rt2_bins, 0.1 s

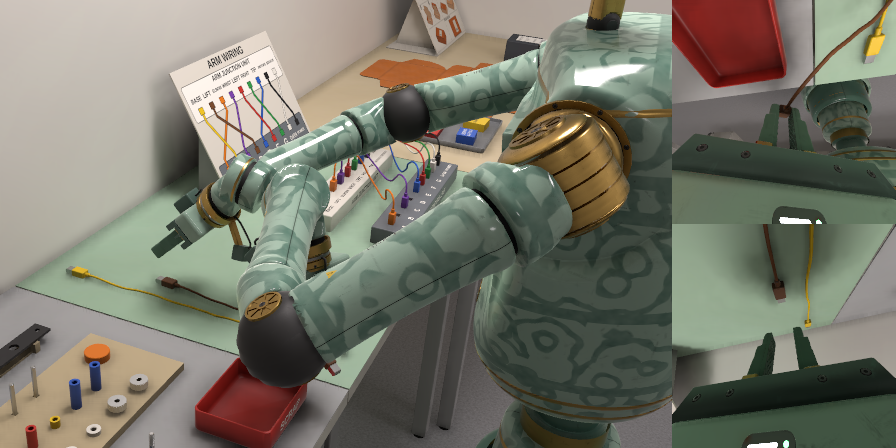R 674 -2 74, 71 -1 -71, 2 100 0, 27. L 321 171 91, -32 13 -94, -41 -91 1, 15. Base. Camera 28 1008 729, 29 -84 -45, -93 -36 7

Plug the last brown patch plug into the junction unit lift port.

0 128 129 126 128 128 128 193 128 128 128 128 128 128 255 128 128 128
